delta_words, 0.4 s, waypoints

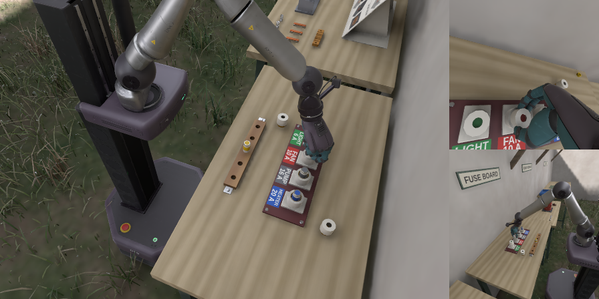R 263 781 600, -11 98 19, 56 22 -80, 29, tips 14 24 124, 25 68 126, 6 69 125, -10 43 56, -22 41 51. Base. Camera 848, 0 79 61, 100 0 0

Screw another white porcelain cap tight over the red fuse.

R up 1 away 1 tipnear 1 cw 64 tipleft 1 close 15t504521494i498489497m500490497r500499500l501499501 B500500500
